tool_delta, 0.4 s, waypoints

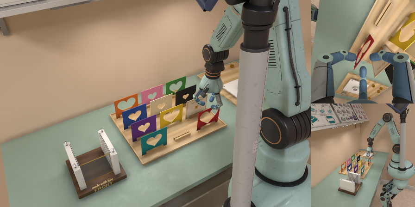R 202 731 894, -1 100 1, -50 -1 87, 34, tips 0 -26 132, 22 13 133, -21 12 132. Base. Camera 876, -2 62 78, 100 4 0

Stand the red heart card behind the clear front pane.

R490501502500499500501t500500500i500500500m500500500 B500500500
